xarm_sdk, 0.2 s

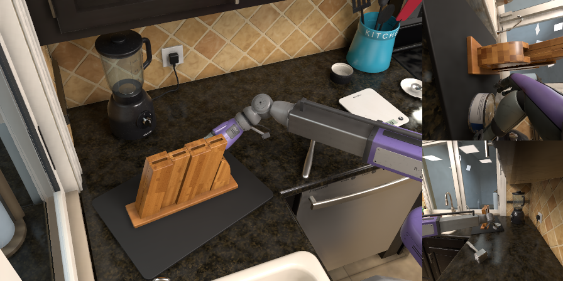R 607 608 51, 44 49 -75, -63 76 13, 93, tips 14 -10 122, 21 104 119, 3 104 123, -13 104 120, -28 101 99. Camera -325 940 1116, 66 -23 -72, -34 -94 0
arm.set_servo_cartesian([606.5, 608.1, 51.4, 170.1, 40.1, -146.9])
arm.set_gripper_position(850)
arm.move_thumb(14.5, -10.3, 122.3)
arm.move_index(21.5, 104.0, 118.8)
arm.move_middle(3.5, 104.5, 123.1)
arm.move_ring(-12.9, 103.6, 120.1)
arm.move_little(-27.9, 100.7, 98.9)

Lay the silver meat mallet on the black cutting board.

arm.set_servo_cartesian([595.5, 596.5, 70.2, 170.1, 40.1, -146.8])
arm.move_thumb(14.3, -10.6, 122.3)
arm.move_index(21.4, 104.0, 119.1)
arm.move_middle(3.5, 104.7, 123.1)
arm.move_ring(-12.9, 105.7, 119.5)
arm.move_little(-27.9, 100.6, 98.7)
